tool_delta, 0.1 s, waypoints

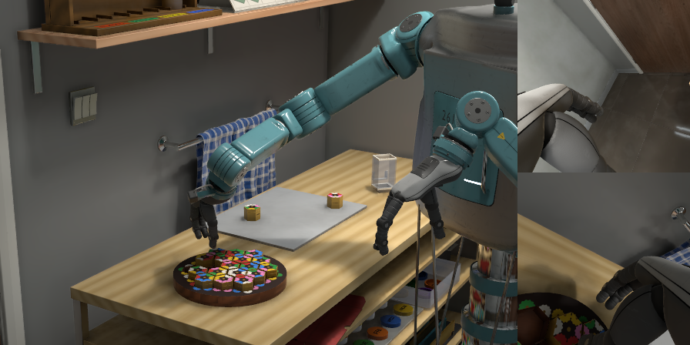R -112 688 1759, 4 100 4, -46 -1 89, 46, tips 15 17 125, 21 76 125, 4 78 126. L 247 508 1298, 0 100 0, 89 0 46, 96, tips 15 12 123, 21 -106 124, 4 -106 125. Base. Camera 767, 0 29 96, 100 0 0

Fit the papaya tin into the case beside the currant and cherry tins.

R442558491498502456499t500499500i500500500m500499500 L500500500500500500500 B500500500
